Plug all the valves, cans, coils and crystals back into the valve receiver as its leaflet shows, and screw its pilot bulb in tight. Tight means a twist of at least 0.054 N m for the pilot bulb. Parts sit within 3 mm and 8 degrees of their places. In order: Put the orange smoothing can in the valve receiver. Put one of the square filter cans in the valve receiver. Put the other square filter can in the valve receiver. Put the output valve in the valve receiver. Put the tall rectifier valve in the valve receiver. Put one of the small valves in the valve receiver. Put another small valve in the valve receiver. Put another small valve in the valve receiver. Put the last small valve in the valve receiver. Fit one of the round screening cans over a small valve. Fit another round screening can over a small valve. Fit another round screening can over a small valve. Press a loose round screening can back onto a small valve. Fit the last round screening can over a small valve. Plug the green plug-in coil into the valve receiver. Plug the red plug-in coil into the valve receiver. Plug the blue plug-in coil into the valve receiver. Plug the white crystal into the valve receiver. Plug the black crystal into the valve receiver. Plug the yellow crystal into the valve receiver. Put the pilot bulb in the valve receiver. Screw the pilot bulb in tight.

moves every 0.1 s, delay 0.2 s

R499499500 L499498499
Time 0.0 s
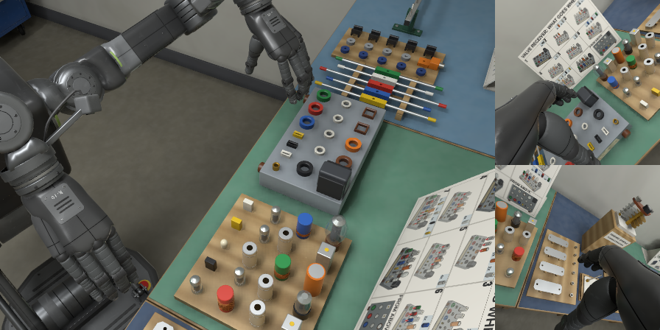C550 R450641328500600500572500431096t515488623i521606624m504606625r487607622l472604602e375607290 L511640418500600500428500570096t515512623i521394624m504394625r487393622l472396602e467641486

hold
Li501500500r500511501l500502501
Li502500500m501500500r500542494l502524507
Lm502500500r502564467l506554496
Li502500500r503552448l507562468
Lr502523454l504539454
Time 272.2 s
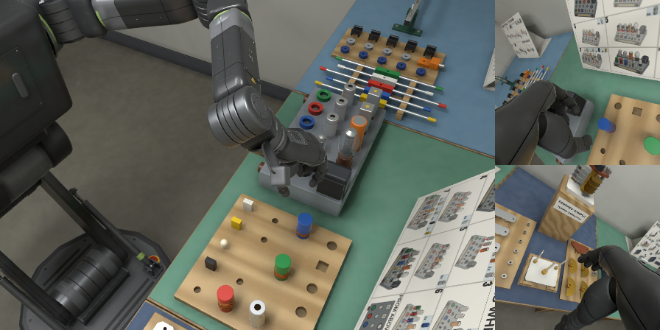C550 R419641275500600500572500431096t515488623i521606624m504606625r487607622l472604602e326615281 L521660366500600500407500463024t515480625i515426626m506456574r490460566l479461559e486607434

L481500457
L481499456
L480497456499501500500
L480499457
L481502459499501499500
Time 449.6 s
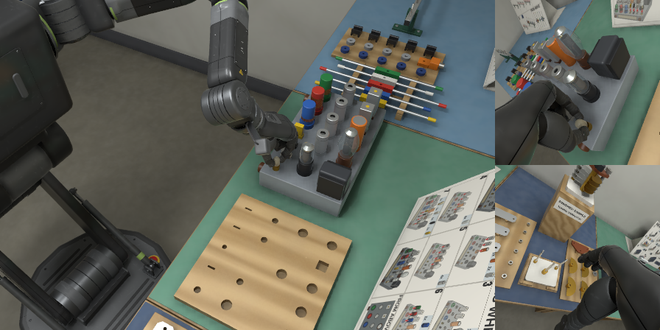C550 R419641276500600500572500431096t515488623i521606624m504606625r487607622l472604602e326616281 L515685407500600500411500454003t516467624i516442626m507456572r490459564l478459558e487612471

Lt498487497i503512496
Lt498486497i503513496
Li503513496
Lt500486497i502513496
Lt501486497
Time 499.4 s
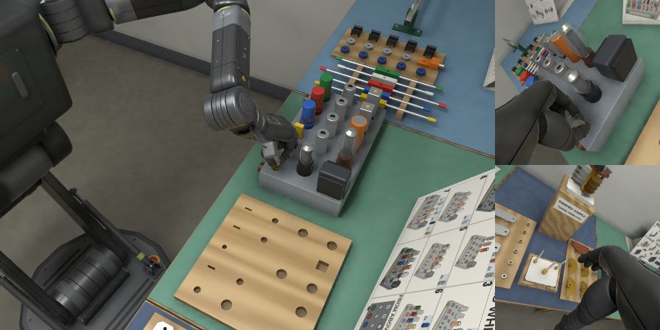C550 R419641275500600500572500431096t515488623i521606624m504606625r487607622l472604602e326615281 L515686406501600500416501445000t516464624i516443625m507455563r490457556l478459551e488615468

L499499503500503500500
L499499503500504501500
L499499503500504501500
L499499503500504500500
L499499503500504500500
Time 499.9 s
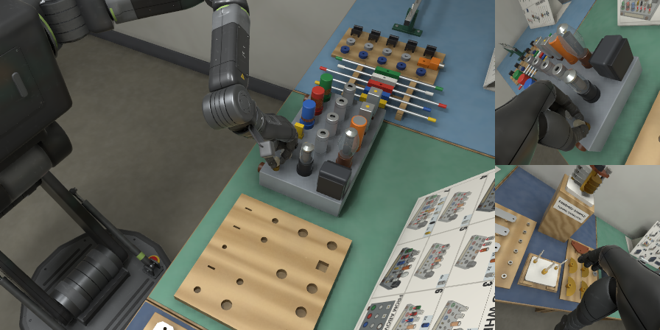C550 R419641275500600500572500431096t515488623i521606624m504606625r487607622l472604602e326615281 L515685406500600500413500450000t516464624i516443625m507455563r490457556l478459551e488615470

L499499503500504500500t501467484
L499499503500504500500
L499499503500505500500
hold
hold
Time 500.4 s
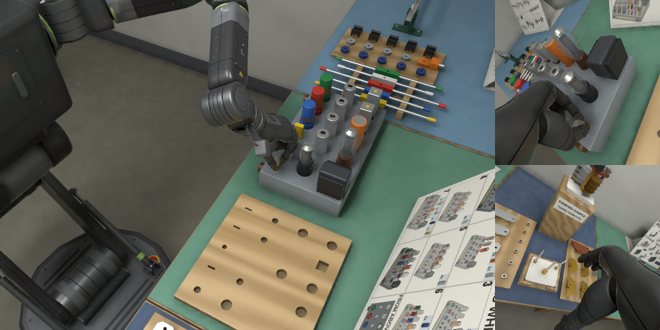C550 R419641275500600500572500431096t515488623i521606624m504606625r487607622l472604602e326615281 L515686406501600500410501457000t517464624i516444625m507455563r490457556l478459551e487615472

Lt499467484
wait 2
Lt499483493i503518492
Lt501500500i500501500
Lt500501500i500499500
Lt500501500i500499500
Lt499501499i500498499
Lt499502499i500498499
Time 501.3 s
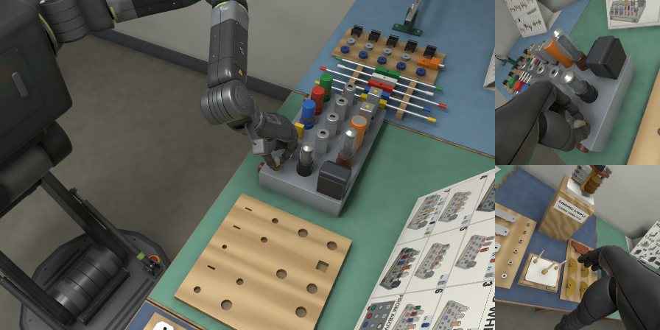C550 R419641276500600500572500431096t515488623i521606624m504606625r487607622l472604602e326615281 L515685407501600500409500458004t518467624i516441626m507455563r490457556l478459551e487615472

Lt498508500i500491500m500502503r500502503l500500502
Lt497511500i499489500m500501503r500503504l500501503
Lm500501507r500502506l501502506
Lt498504500i499496500m500500506r500500504
Lm500500506r500500503l500500503
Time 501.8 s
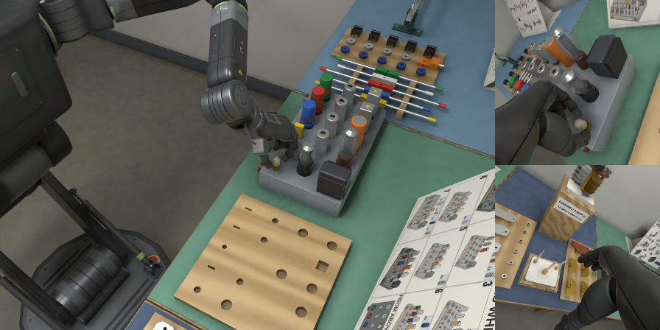C550 R419641276500600500572500431096t515488623i521606624m504606625r487607622l472604602e326615281 L515685407500600500409500458019t515477624i515431625m507456567r490460560l478460554e487615472

Lt500499500m500500502r500500502l500500502
Lm500500502r500500502l500500502
Lm500500502r500500502
Lr500500502
hold
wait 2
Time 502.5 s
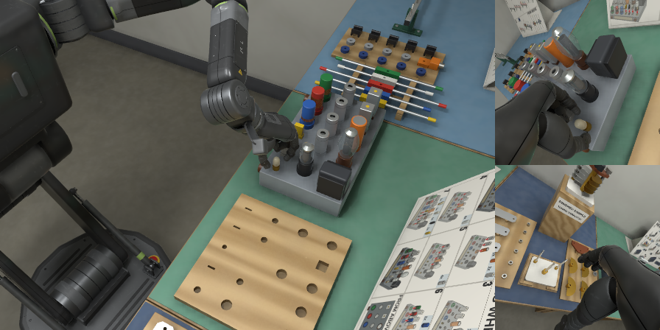C550 R419641276500600500572500431096t515488623i521606624m504606625r487607622l472604602e326615281 L515685407500600500409500458019t515477624i515429625m507457574r490460566l479461559e487615472

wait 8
L499499501500494500500
L499499501500487500500
L499499500500482500500
L500499500500482500500
L499499501500482500500
L499499502500482500500
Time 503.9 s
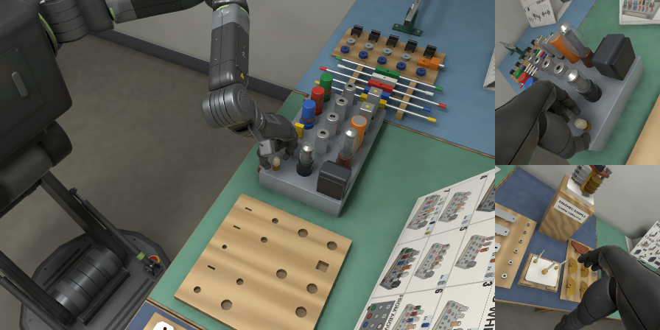C550 R419641276500600500572500431096t515488623i521606624m504606625r487607622l472604602e326615281 L515685407500600500418500443019t515477624i515429625m507457574r490460566l479461559e488616467

L500499501500482500500
L500500501500482500500
L500500501500482500500e502501486
Re501502500 L499499501500482500500e501495486
L499499501500482500500e500491486
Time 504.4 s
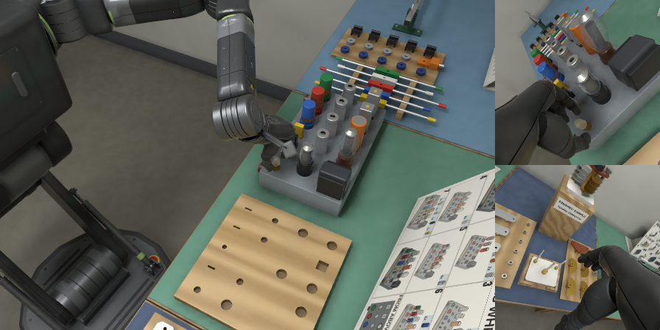C550 R419641276500600500572500431096t515488623i521606624m504606625r487607622l472604602e326616281 L515685406500600500439500421019t515477624i515430625m507457574r490460566l479461559e489617461

L500497501500483500500e499488486
Re500501500 L500500502500488500500
Le500498496
hold
L500497501
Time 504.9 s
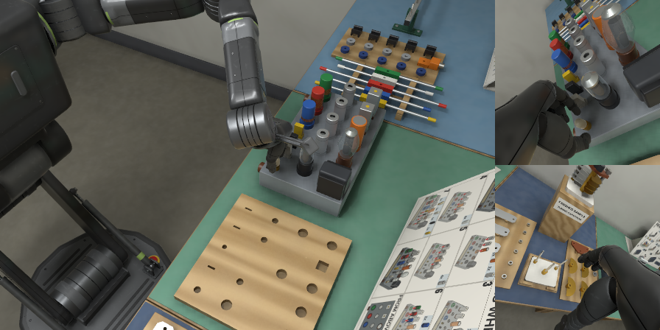C550 R419641276500600500572500431096t515488623i521606624m504606625r487607622l472604602e326616281 L516686406501600500462501408019t515477624i515430625m507456574r490460566l479461559e489615456

hold
hold
Lt500499500i500501500
Lt500497500i500504500
hold
Lt500497500i500504500
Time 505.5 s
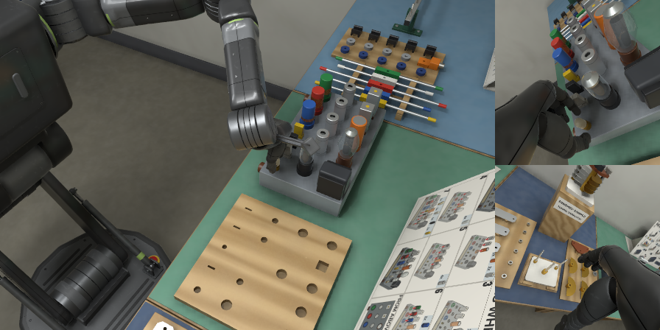C550 R419641275500600500572500431096t515488623i521606624m504606625r487607622l472604602e326615281 L515685406500600500462501408017t515476624i515431625m507456574r490460566l479461559e489614456

Lt500497500i500504500
Li500504500
Lt500497500i500504500
Lt500497500i500504500
Li501504500
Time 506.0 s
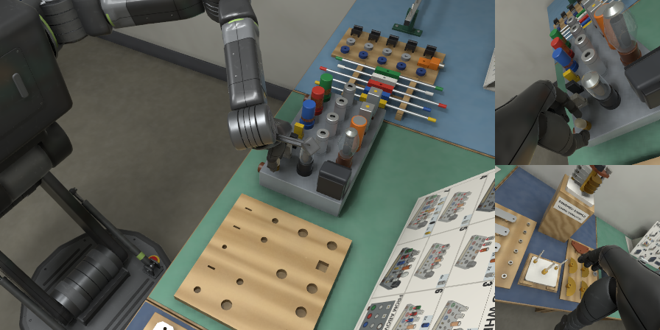C550 R419641276500600500572500431096t515488623i521606624m504606625r487607622l472604602e326615281 L515685406500600500462500408010t515472624i515437625m507456574r490460566l479461559e489614456

Lt500497500i501504500
Lt500497500i500499500
Lt500497501i500499500
Lt500497501
Lt500496500
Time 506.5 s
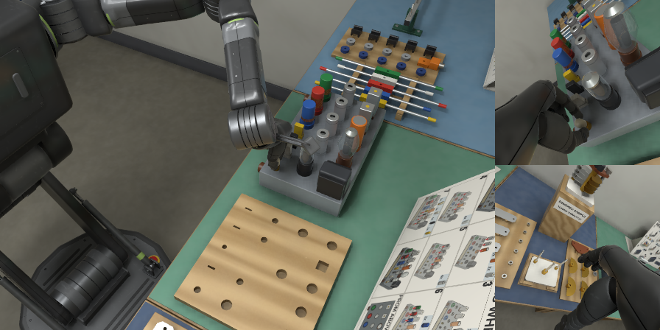C550 R419641276500600500572500431096t515488623i521606624m504606625r487607622l472604602e326615281 L515685407500600500462500408005t515468624i516439626m507456574r490460566l479461559e489614456

Lt500494500
Lt500492498i500507498
Lt502482493i503518493m500500497r500500498l500500498
Lt503474488i505526489r500500497
Lt503474488i505525489m500500497l501500497
Li505525489m500500497r500500497
Lm500500497r500500497l501499498
Lm500500497l500500498
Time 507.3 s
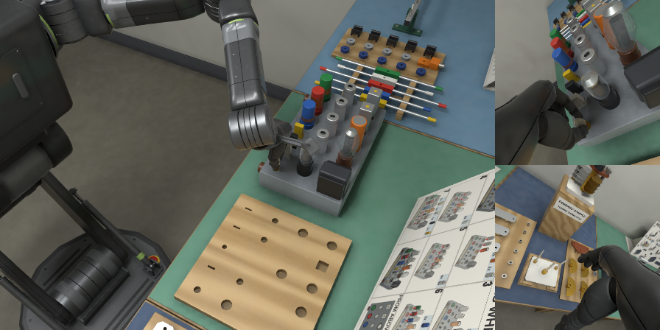C550 R419641275500600500572500431096t515488623i521606624m504606625r487607622l472604602e326615281 L516686406500600500462500408000t516464624i516441625m507456571r490460563l479460557e489614456

Lm500500497r500500497l500500498
hold
Lm500500497r500499497l500499498
hold
Lm500500497r500499498l500499498
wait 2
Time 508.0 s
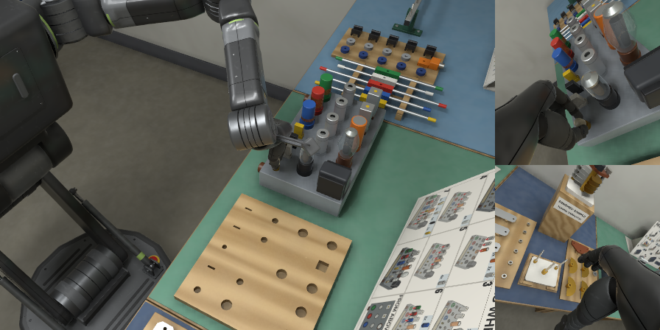C550 R419641275500600500572500431096t515488623i521606624m504606625r487607622l472604602e326615281 L516686406500600500462501408001t516464624i516441625m507456564r490459557l479459552e489614456

Lt503471487i505528487m500499499r500499499l500499499
Lt503467484i506531484
Lt504466483i507532483
Lr499499499
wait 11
L500499501500501500500
L500499501500503500500
L499499501500504500500
L499499501500504500500
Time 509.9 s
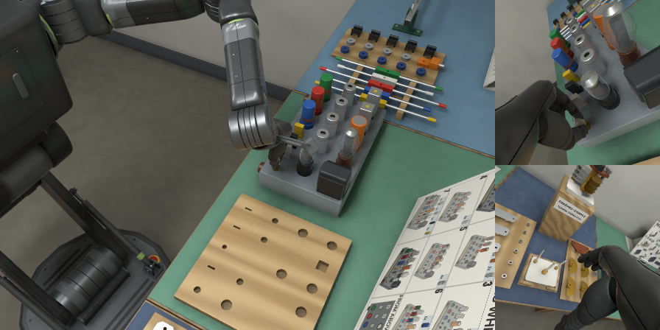C550 R419641276500600500572500431096t515488623i521606624m504606625r487607622l472604602e326615281 L516686406500600501460501408001t516464624i516441625m507455563r489457556l478458551e489614456

L500499501500504500500
L500499501499504500500
L500499501499504500500
hold
L500499501500502500500
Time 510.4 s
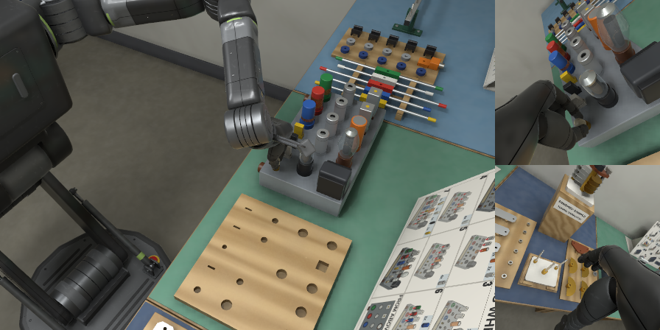C550 R419641275500600500572500431096t515488623i521606624m504606625r487607622l472604602e326615281 L515686406500600500454500411001t516464624i516441625m507455563r489457556l478458551e489614457

L500499501500502500500
L500499501500502500500
hold
L500499501500502500500
hold
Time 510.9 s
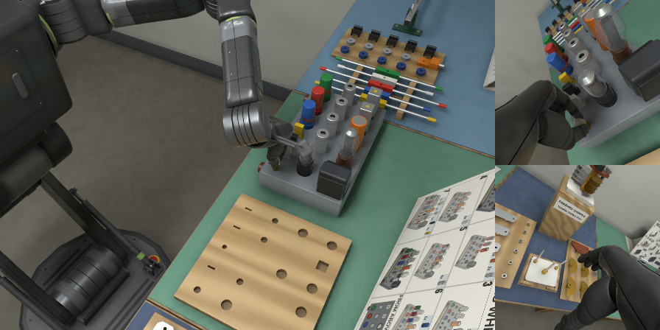C550 R419641276500600500572500431096t515488623i521606624m504606625r487607622l472604602e326615281 L515686406500600500452501412001t517464624i516441625m507455563r489457556l478458551e489614458

L500499501500499500500
hold
hold
hold
hold
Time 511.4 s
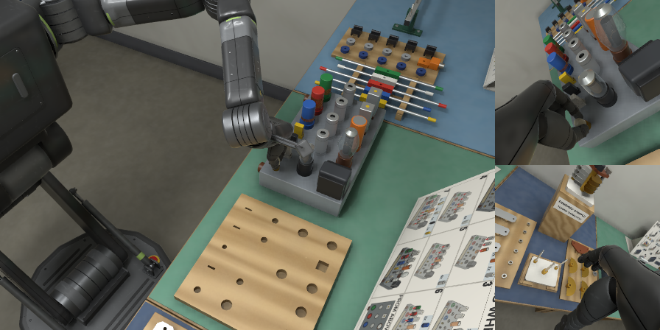C550 R419641276500600500572500431096t515488623i521606624m504606625r487607622l472604602e326615281 L515686406500600501452501412002t517465624i516441625m507455563r489457556l478458551e489614457

Lt500480492i503519492
Lt500498500i500502500
Lt500501500i500499500
Lt500501500i500499500
Lt500501499i500499499
Lt500502499i500498499
Lt500509500i500491500m500500502r500501502l500501501
Lt499511500i500490500m500501507r500502506l501502505
Lt499508501i500493501m499501505r500501504l500502504
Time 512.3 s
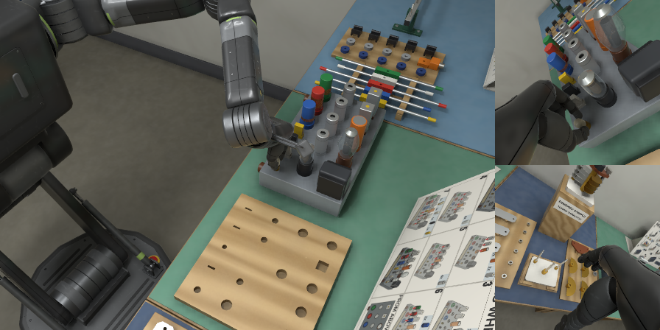C550 R419641276500600500572500431096t515488623i521606624m504606625r487607622l472604602e326615281 L516686406500600501452501412008t517469624i516436625m507455563r490458556l478458551e489614457

Lt499503500m499500506r501502504l501502504
Lm499500506r500501505l500501504
Li499500500
Lm500501503r500499503
Lm500500501r500500502l501500502
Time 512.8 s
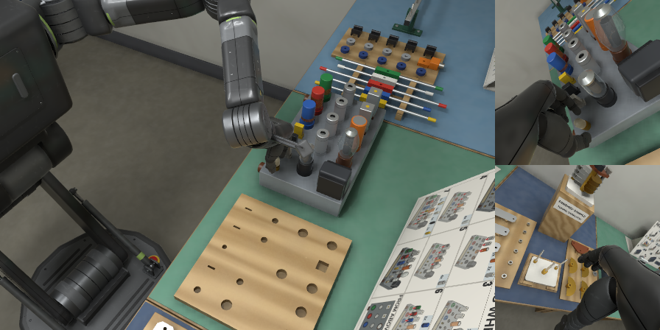C550 R419641275500600500572500431096t515488623i521606624m504606625r487607622l472604602e326615281 L516686406500600501452501412018t516476624i516430626m506456573r490460564l478461558e489614457

Lm500500501r500500501
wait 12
L499499502500499500500
L499499502500498500500
L500499501500497500500
L500499501
L500499501499498500500
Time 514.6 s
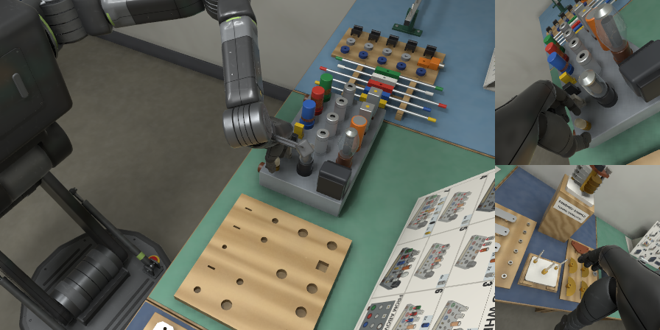C550 R419641275500600500572500431096t515488623i521606624m504606625r487607622l472604602e326615281 L515685406500600501453501412018t516476624i515430625m506457574r490460566l479461560e489614457

L499499501499498500500
L500499501500498500500
L500499501500498500500
L500499501500498500500
L499499501500498500500
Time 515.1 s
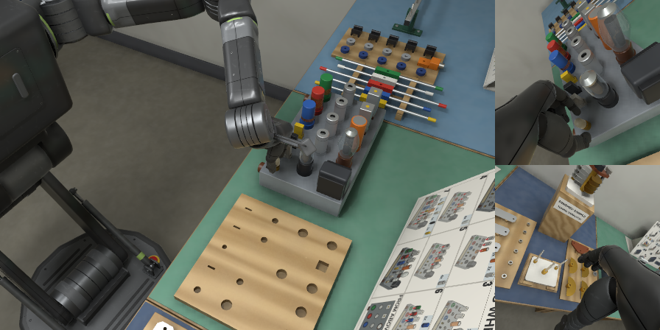C550 R419641276500600500572500431096t515488623i521606624m504606625r487607622l472604602e326615281 L516685406500600501457500410018t516476624i515430625m506457574r490460566l479461560e489614457

L499500501500498500500
hold
hold
hold
Lt499496500i500505500
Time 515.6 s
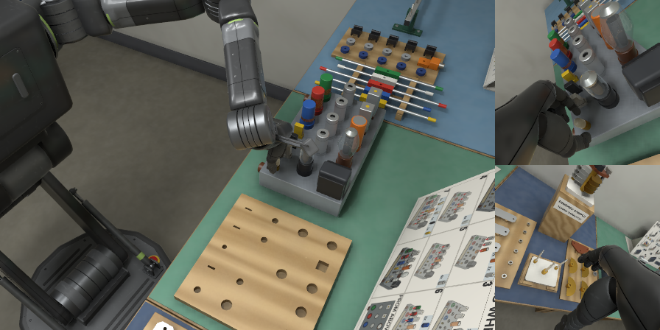C550 R419641276500600500572500431096t515488623i521606624m504606625r487607622l472604602e326615281 L516686406500600500459500409018t516476624i515430625m506457574r490460566l479461560e489614456

hold
Lt499496500i500505500
Lt500496500i500506500
Lt500496500i500505500
Lt500496500i500506500
Lt500496500i501506500
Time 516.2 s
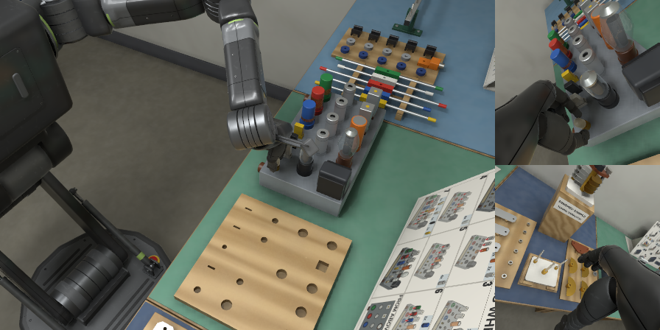C550 R419641276500600500572500431096t515488623i521606624m504606625r487607622l472604602e326615281 L516686406500600500459500409008t515470624i515437626m506456574r490460566l479461560e489615456

Lt500496500i500502500
Lt500496500
L499499501t500500499i500504499
Lt501493498i502512497m500500499r500500499l500500499
Lt501485495i503520493m500500497r500500497l500500497
Lt502479493i504524490
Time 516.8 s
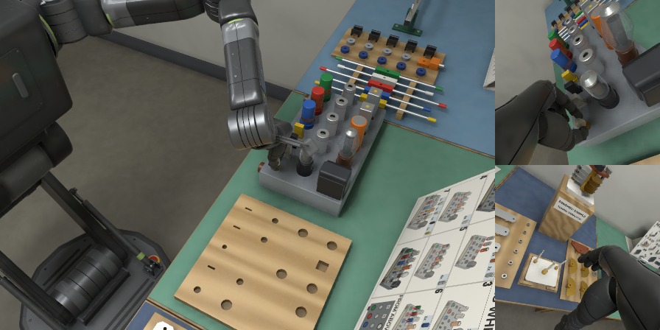C550 R419641276500600500572500431096t515488623i521606624m504606625r487607622l472604602e326615281 L516686406500600501459500409003t515467624i515440626m506456574r490460566l479461560e489614456

Lm500500497r500500497l501500497
Lm500500497r500500497l501499497
Lm500500497
Lt503480492m500500497r500500497l500500498
Lm500500497r500499497l500500498
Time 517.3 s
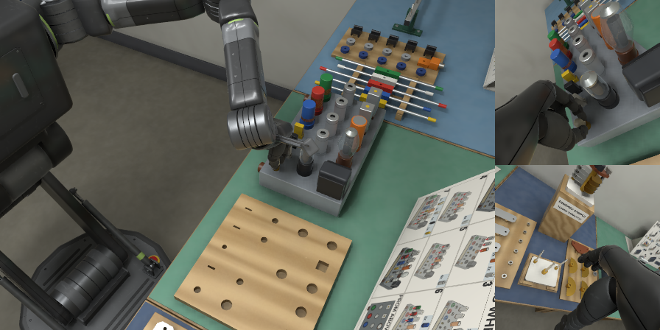C550 R419641275500600500572500431096t515488623i521606624m504606625r487607622l472604602e326615281 L516686406500600500459500409000t515464624i522445625m506456569r490460561l479460555e489614456

hold
Lt504481493i498520491m500500497r500499498l500499498
L499499502500501500500
L498499502500502500500t505481492m500500497r500499498
L496499502500503500500t506481492i503519491m500499498l500499499
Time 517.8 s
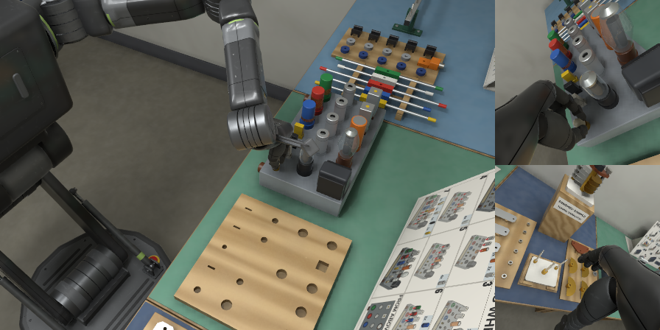C550 R419641275500600500572500431096t515488623i521606624m504606625r487607622l472604602e326615281 L516686406501600500459500409000t514464624i517444625m506456565r490459558l479460552e489614456

L495498502500503500500
L496498502500503501500
L496498501500503501500i503519492r500498499
L497498501500503500500
L497498501500503500500
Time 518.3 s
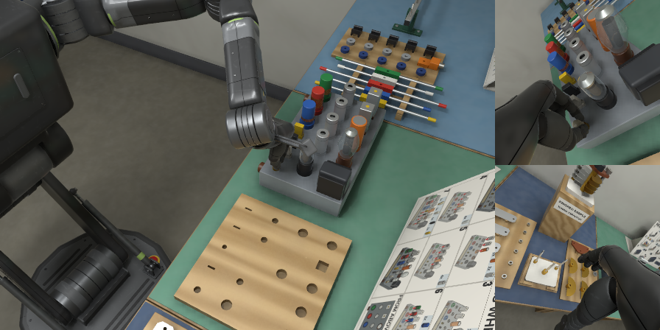C550 R419641276500600500572500431096t515488623i521606624m504606625r487607622l472604602e326615281 L516686406500600500455500411000t517464623i517444625m506455563r490458556l478459551e489614457

L497498502500503500500
L497499502500503501500
L496498501500503501500t497487495i503519491
L495498500500503501500i503519491
L495498500501503500500t495491497
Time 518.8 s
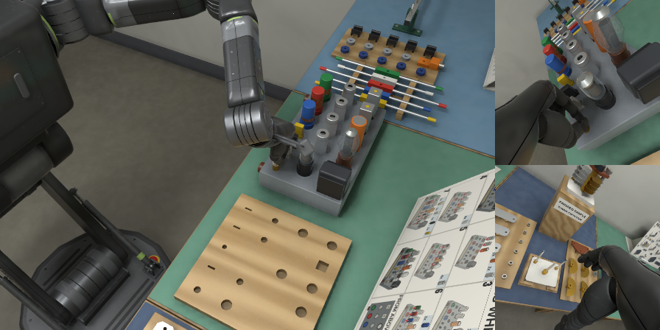C550 R419641276500600500572500431096t515488623i521606624m504606625r487607622l472604602e326615281 L517686407500600500450500413000t523455620i517446625m506455563r490457556l478459551e489614458

L495498500500503500500
L495498500500503500500
L495499500500503501500
L495499500500503501500t495490496i503520492
L495499500500504501500
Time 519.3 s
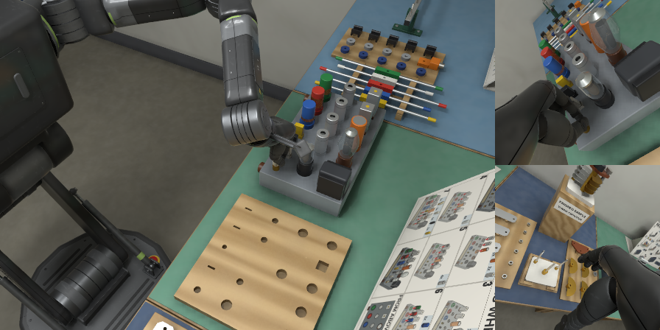C550 R419641276500600500572500431096t515488623i521606624m504606625r487607622l472604602e326615281 L517686407501600500446501416000t523455621i517446625m506455563r490457556l478459551e489614459

L495499501500504500500i503520491
L495499500500504500500t495490496i504522491
L495499500500503500500
L495499500500503501500
L495500500500503501500t495489495i504522490
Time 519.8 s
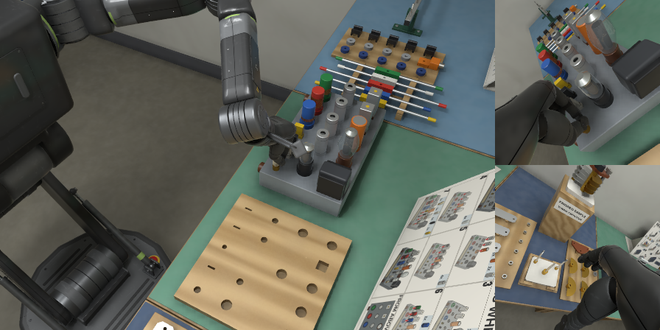C550 R419641276500600500572500431096t515488623i521606624m504606625r487607622l472604602e326615281 L517685407501600500442501419000t523454621i516446626m506455563r490457556l478459551e489614460

L495500500500504501500
Li504522490
L495500500500503501500
L495499500500503501500
L495499500500504501500
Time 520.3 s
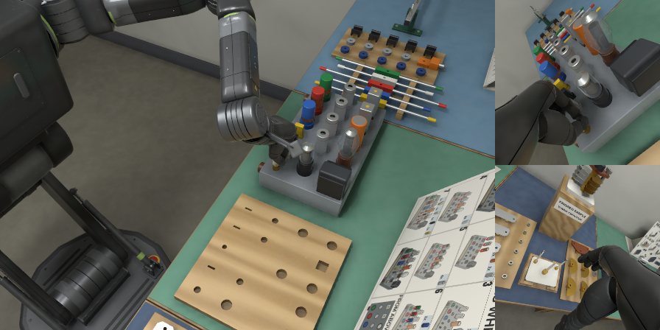C550 R419641276500600500572500431096t515488623i521606624m504606625r487607622l472604602e326615281 L517685407501600500439501421000t523453621i517447626m506455563r490457556l478459551e489613461

L495499500500504501500
L495500500500504500500
L495500499500503500500
L494500499500503501500
L495500500500504501500
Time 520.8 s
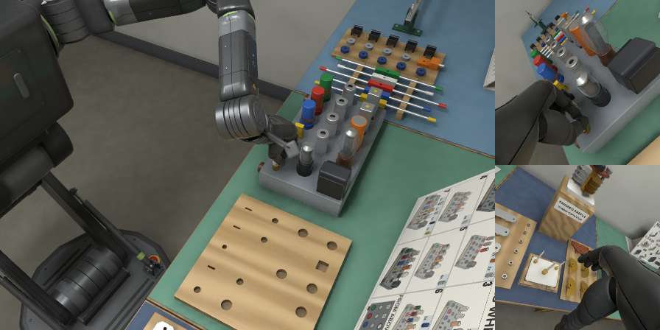C550 R419641276500600500572500431096t515488623i521606624m504606625r487607622l472604602e326615281 L517685407501600500434501425000t523453621i517447626m506455563r490457556l478459551e489613462

L495500500500504501500
L495500500500504501500
L495500500500503501500e499496500
L495500500500503501500
L495500499500503500500
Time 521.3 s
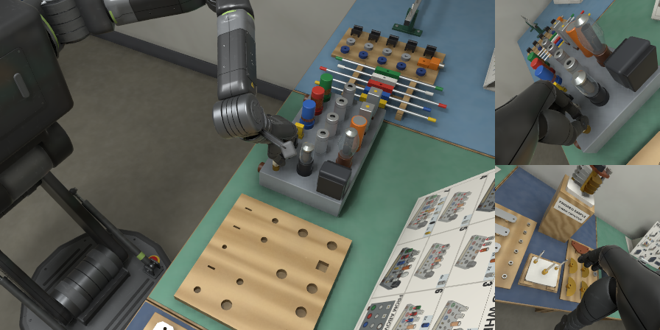C550 R419641276500600500572500431096t515488623i521606624m504606625r487607622l472604602e326615281 L516685407501600500431500428000t524453621i517447626m506455563r490457556l478459551e489613463

L495500499500504500500
L495500500500504501500
L495500500500504501500
L495500500500503501500
L495499500500503501500
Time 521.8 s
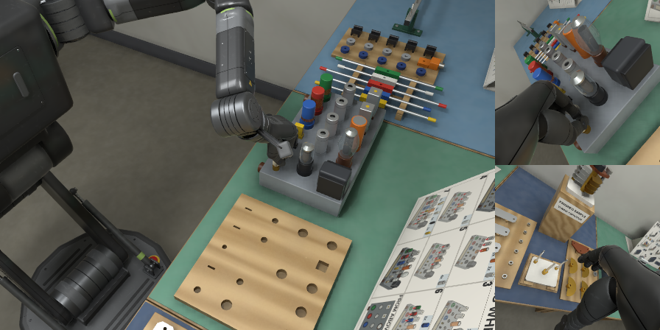C550 R419641276500600500572500431096t515488623i521606624m504606625r487607622l472604602e326615281 L516686407501600500427501432000t524453621i517447626m506455563r490457556l478459551e488612464

L495499500500503501500
hold
hold
L498498500500500500500
hold
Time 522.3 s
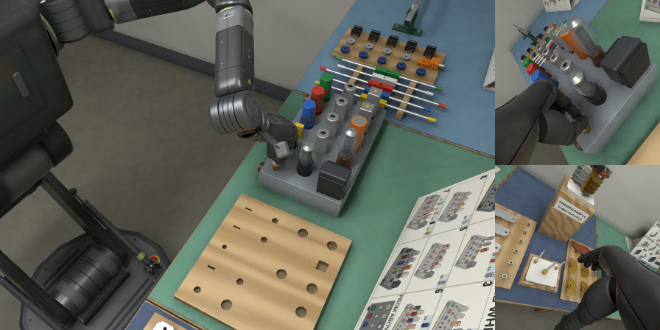C550 R419641276500600500572500431096t515488623i521606624m504606625r487607622l472604602e326615281 L517685407501600500425500434000t523453621i517447626m506455563r490457556l478459551e488612465

hold
L498499500
L499499501500500500500
hold
hold
hold
L499499501
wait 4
Lt495490496i503519491r499500501
Lt493501499i501507496m500501504r500502504l501501503
Lt493514502i499492499m500501509r500503508l501502507
Lt492519503i498486500m500501506r500502505l500501505
